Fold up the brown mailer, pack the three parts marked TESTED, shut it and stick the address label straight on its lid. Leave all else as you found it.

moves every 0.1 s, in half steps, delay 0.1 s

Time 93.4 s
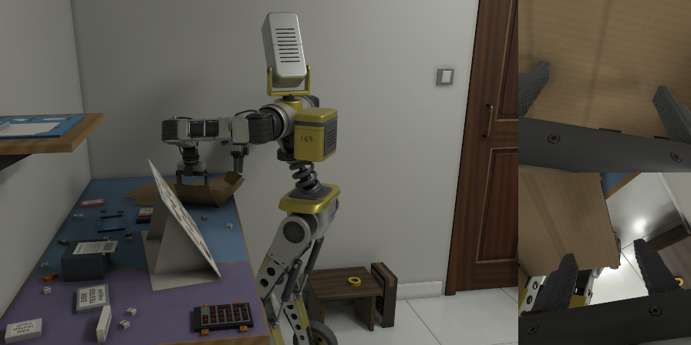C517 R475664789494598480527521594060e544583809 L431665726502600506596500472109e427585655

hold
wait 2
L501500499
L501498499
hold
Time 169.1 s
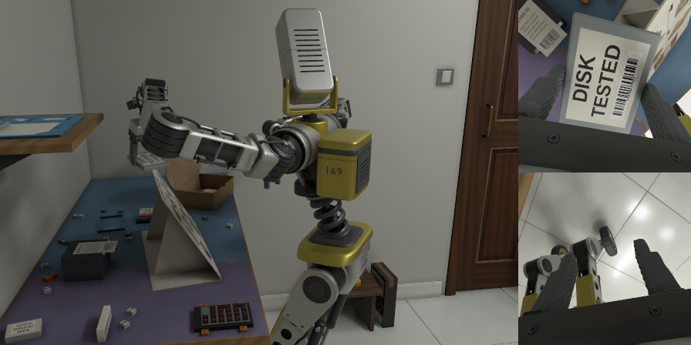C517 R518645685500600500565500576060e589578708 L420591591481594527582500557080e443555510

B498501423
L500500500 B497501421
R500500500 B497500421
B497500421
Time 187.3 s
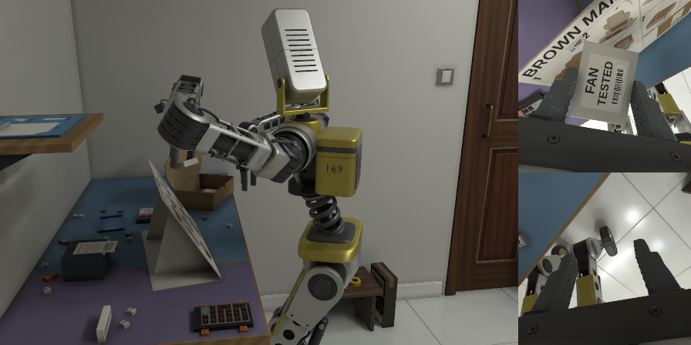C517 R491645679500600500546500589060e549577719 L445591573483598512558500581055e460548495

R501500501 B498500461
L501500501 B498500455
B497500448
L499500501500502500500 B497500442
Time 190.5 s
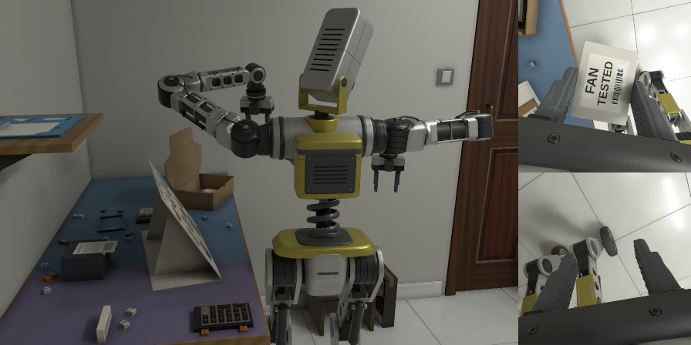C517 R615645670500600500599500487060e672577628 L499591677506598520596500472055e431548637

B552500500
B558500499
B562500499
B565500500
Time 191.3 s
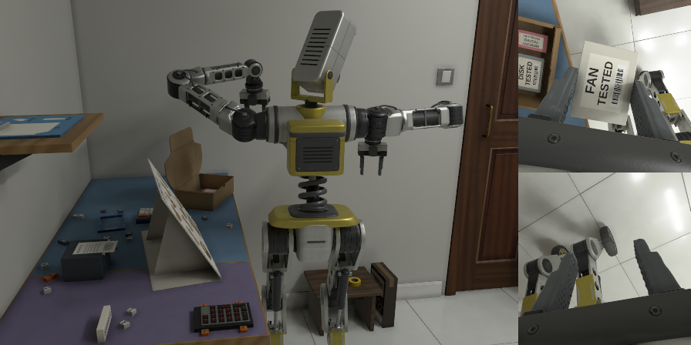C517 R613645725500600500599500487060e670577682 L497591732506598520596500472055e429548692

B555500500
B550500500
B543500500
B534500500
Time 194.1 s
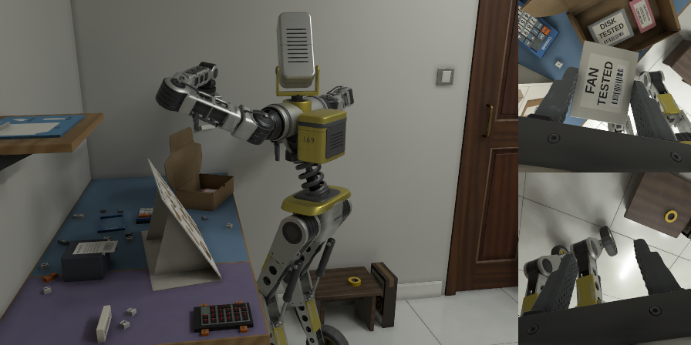C517 R522645779500600500570500571060e590577799 L447591691487598517580500560055e437548612

B500500554
B500500547
B500500540
B500500532
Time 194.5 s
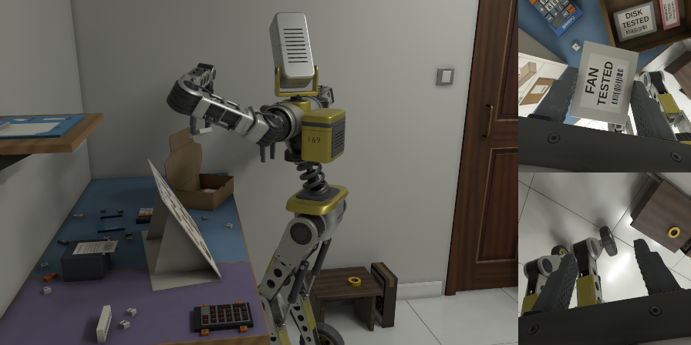C517 R507645775500600500559500581060e571577805 L446591677485598515570500571055e448548598

L500500503 B500500523
B500500514
R501500501 B500500506
hold
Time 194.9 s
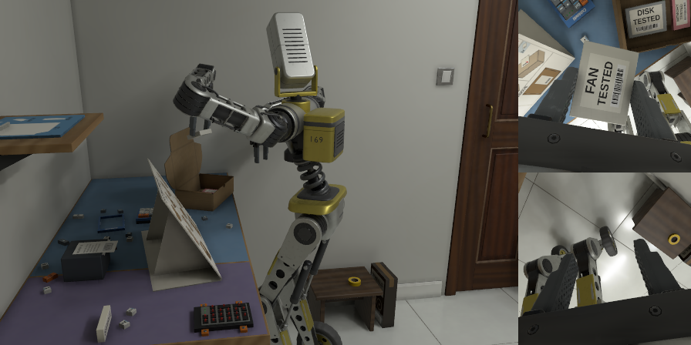C517 R502645773500600500555500584060e565577806 L446591672484598514566500575055e452548593

hold
hold
hold
L505520524503490503500
L509542549503478506500
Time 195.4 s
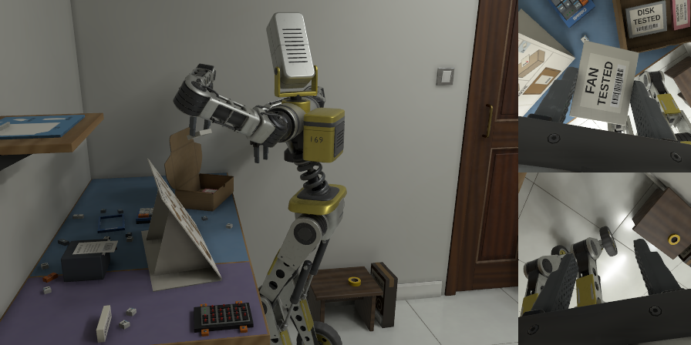C517 R502645773500600500555500583060e565577806 L446591673484598514565500576055e451548595

L513558572503470508500
L513568583506464511500
L513576586508464512500e475480616
L510580583508466512500e480490621
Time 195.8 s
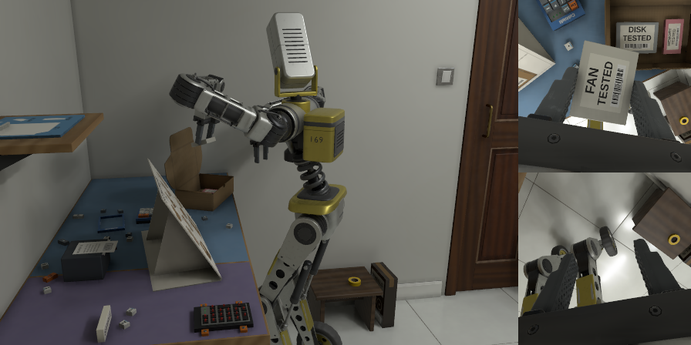C517 R502645773500600500555500583060e565577806 L448603687475596512548502588055e446544610

L501586575509474514500e483510615
L491594565509482517500e484528605
L482600557509490517500e486540594
L478598548506498517500
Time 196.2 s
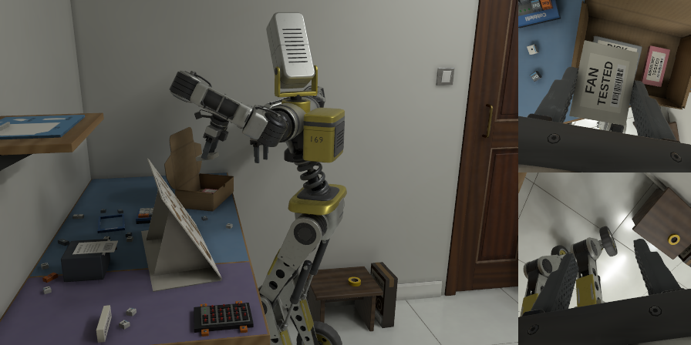C517 R502645773500600500555500583060e565577806 L448625705461591511529500596055e441548641

L480582536505500515500
L484562526505500513500
L489534515
hold
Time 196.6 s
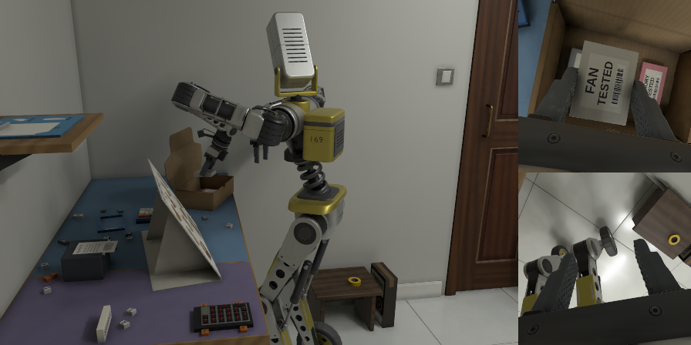C517 R502645773500600500555500583060e565577806 L444642712452587514528500596055e440557651

hold
hold
L493528502
L487556505e495532514
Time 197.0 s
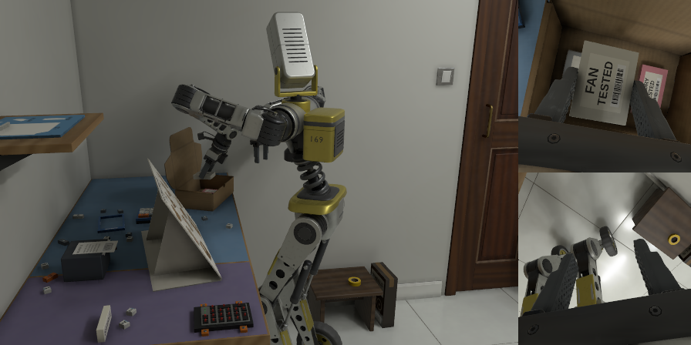C517 R502645773500600500555500584060e565577806 L444643713452586514528500596055e440559652

L490572502e497542521
L496572502e495546517
L500560500e498542517
L500544500
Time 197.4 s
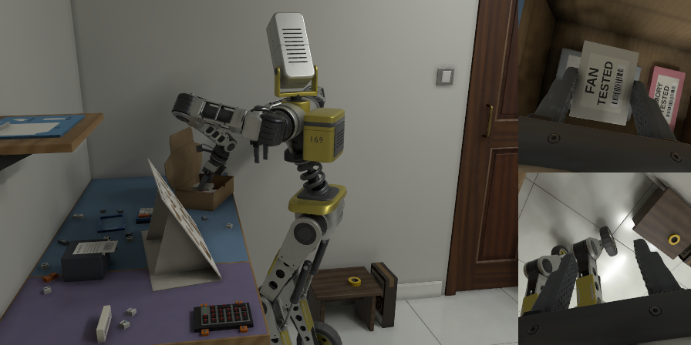C517 R502645773500600500555500583060e565577806 L442658713452587514528500596055e439568656

L500532500
L500526500500500500511
L500514500
hold
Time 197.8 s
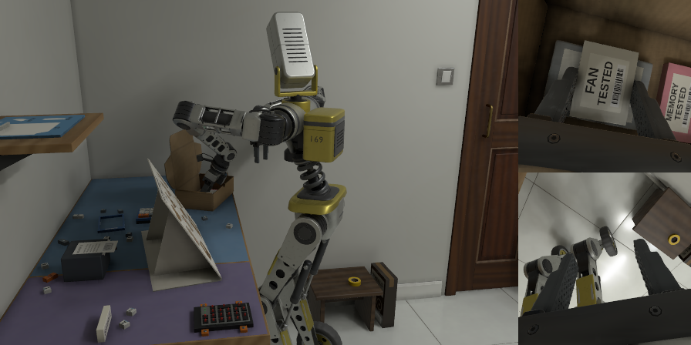C517 R502645773500600500555500583060e565577806 L442665713452587514528500596066e439573657

L500500500
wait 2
R497496497500500500494 L500494500
R478478485500496500500 L501466499498500493500
R455458472500490500489 L503436497497500489500
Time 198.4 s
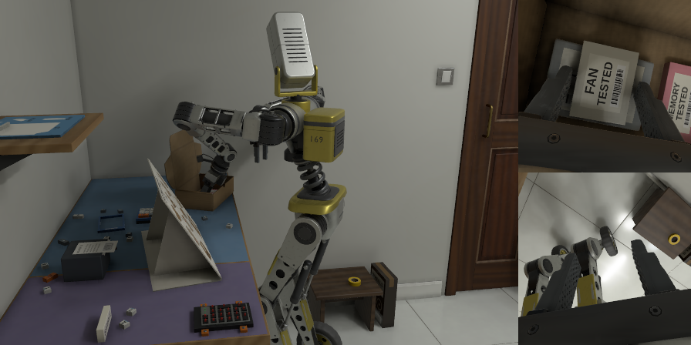C517 R500643772500600500554500584054e563576807 L442662713454588514528500596066e438570656

R435438459500484500500 L504414493495500485500e500432462
R423424448500482500490 L504408484494500480500e502430450
R417418445500482500500 L502428450494500478500e497448424
R416416444500480500490 L500456415492500473497
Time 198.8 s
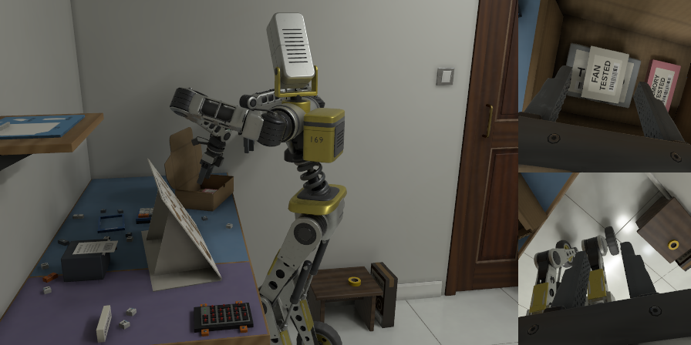C517 R484627761500600500543500590034e541568805 L443644708466594510528500596066e438557643

R414418442500480500500 L499476395490500472500
R414420442500484500491 L499484390492500473496
R411424440500488500500e410450447 L499488387492500473500
R411430434500490500494 L499488390491500475500
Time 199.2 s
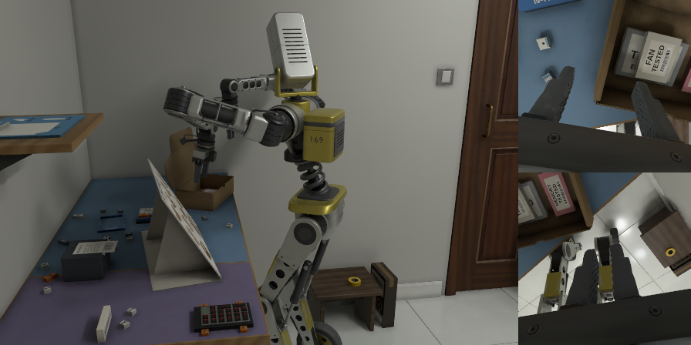C517 R465609748501600500531500595015e519557795 L443639684486599505529499596061e439556616

R411436431 L499490407492500476500e526506407
R408440431500498503493 L500492426494500480500
R404448438 L500494459
R403460448 L499500486497500497500
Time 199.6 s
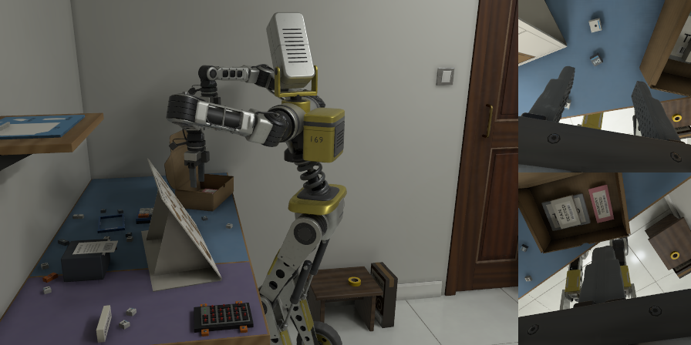C517 R447597735500600500528500596000e505551782 L443637669500600501529499596061e443557601

R401486474
R404508498e449512425
R417516510
R432514511
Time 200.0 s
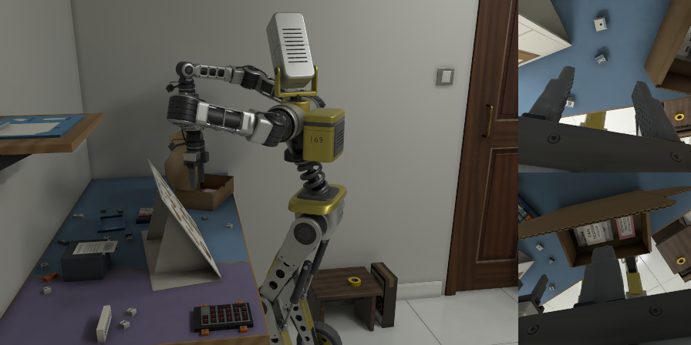C517 R425595730501600500528500596000e489552760 L443637668500600500529500596061e444558600

R461512510
R486506506
hold
hold
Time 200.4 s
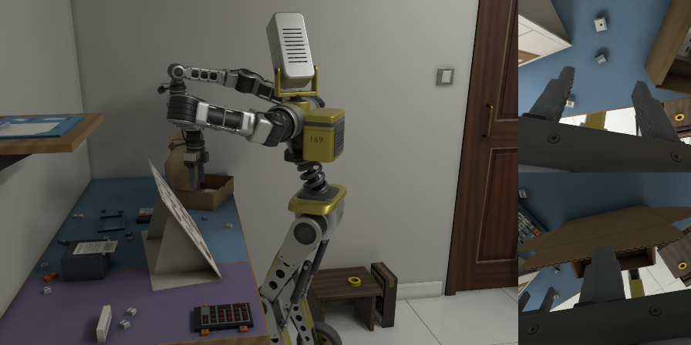C517 R420596731500600500528500596000e486554755 L443637668500600500529500596061e444558600

R499502501500500500500 L500500500
hold
R501506501
R504516501500502500500
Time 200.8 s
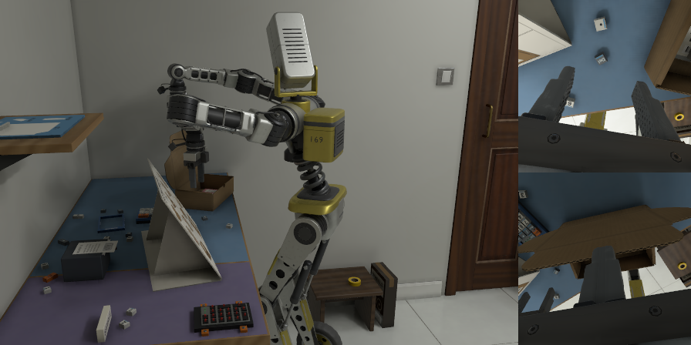C517 R420597731500600500528500596000e486554755 L443637668500600500529500596061e444558600

R507520498
R511516497
R518508495
R525502493
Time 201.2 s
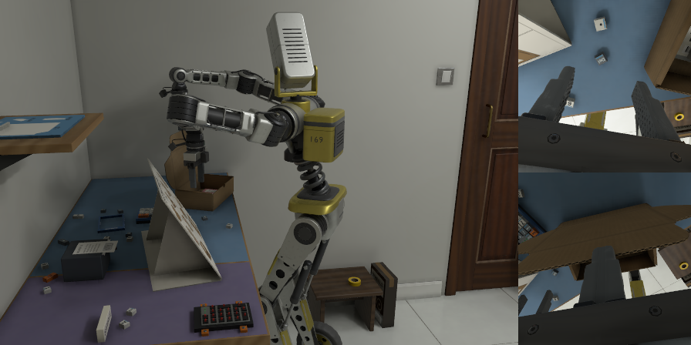C517 R422600730500600500529500596000e487555759 L443637668500600500529500596061e444558600

R531504490
R536506490
R541514489e517494529
R541522489e518494528
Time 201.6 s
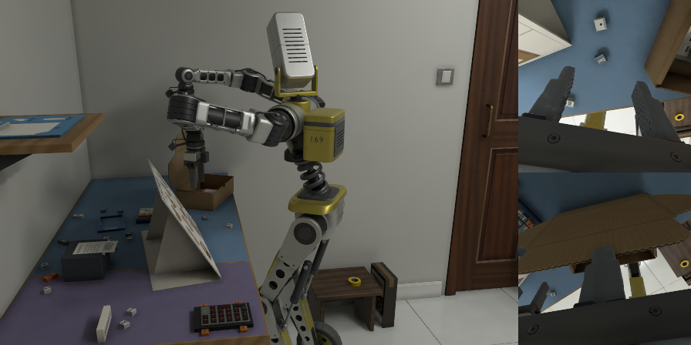C517 R429600728499600500529500596000e490554764 L443637668500600500529500596061e444558600

R538534489
R532548492
R525562493
R518568495
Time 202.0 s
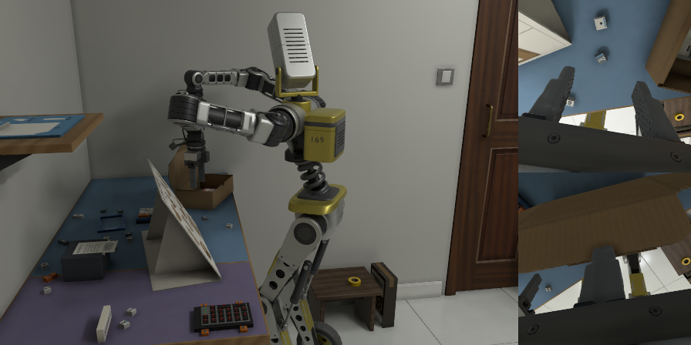C517 R437604726499600500529500596000e494553770 L443637668500600500529500596061e444558600

R511558497
R503552500
R494552503
R490552505
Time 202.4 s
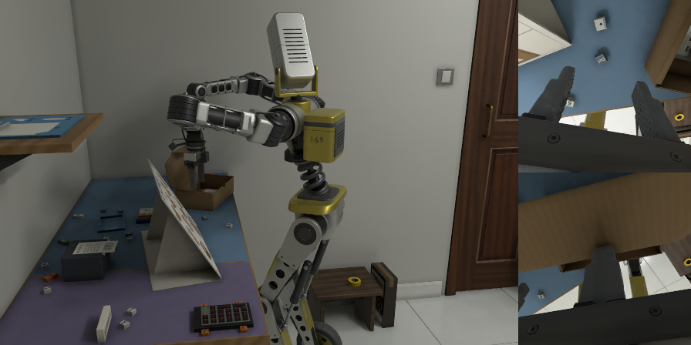C517 R438617725500600500529500596000e493560773 L443637668500600500529500596061e444558600

R499526501 L494492503501510501495
R514478497e509480503 L482478508506528503500
R521440501499494501510e519464509 L471462514510548504490
R519424512497484503506e523466516 L462448517514564505500
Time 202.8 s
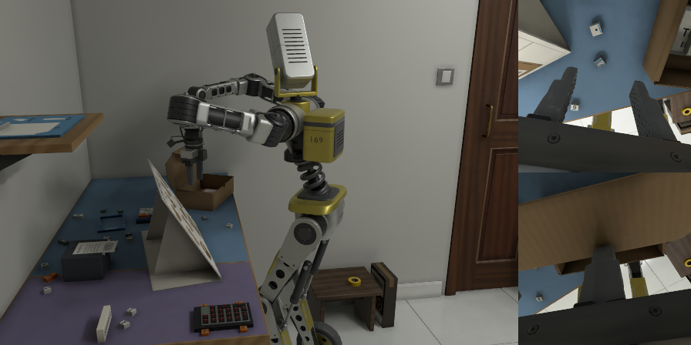C517 R440616725500600500528500596000e493560773 L440634669499600503543497590050e445558599

R520434537493464505511e535478535 L458442521516574504494
R525460567489438509500 L457442523517578505500
R526482584486420512508 L457440523517578505494
R522492588486414512500 L457442523516578506500
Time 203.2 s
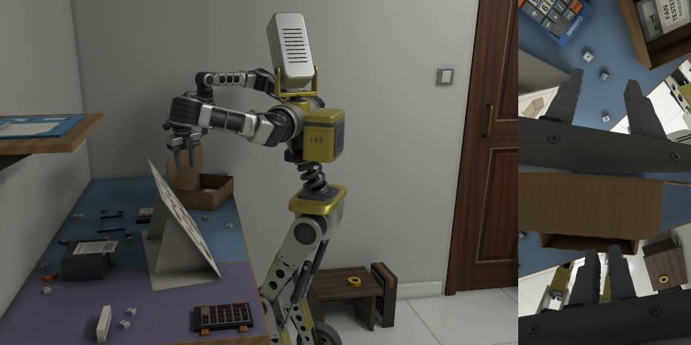C517 R445604735495600492493507599019e502556782 L431621674501599516584491553038e447558595

R507502586488414516506 L456452524517574508496e495500509
R487514581489416520500 L453466527517568508500e489500520
R468526579490416523506 L450480530516560509500
R455534578491418524500 L453496530513546509500
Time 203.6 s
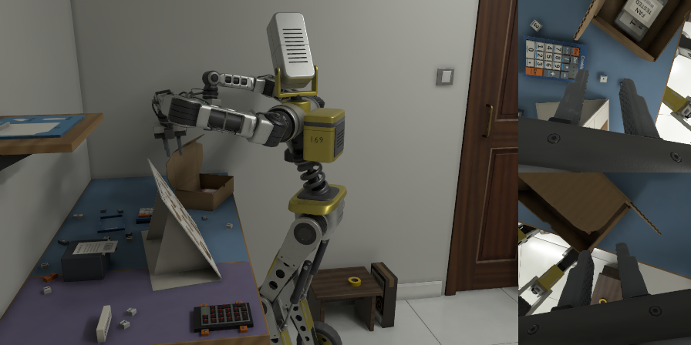C517 R445606754492597479433511574031e514565794 L421611679507596527600492501034e445558597

R454534567492428523503e490528499 L457504528512536508500
R464526551494442519500 L460508528512532508500
R479516532496462513500 L471508519507524507500
R491508513499484507500 L486504509
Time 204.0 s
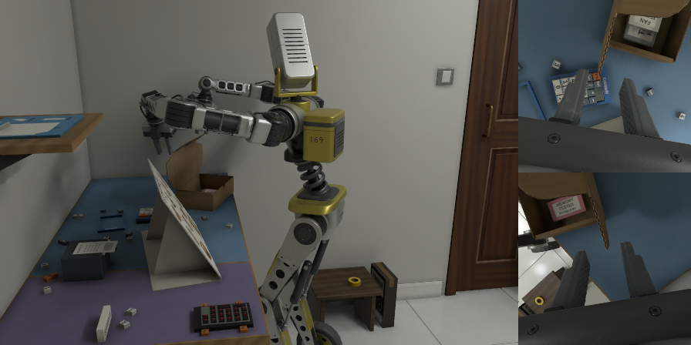C517 R436612768490594467405501531034e512573795 L411612686510594533596499472034e441562605

L499500501501502501500
hold
hold
hold
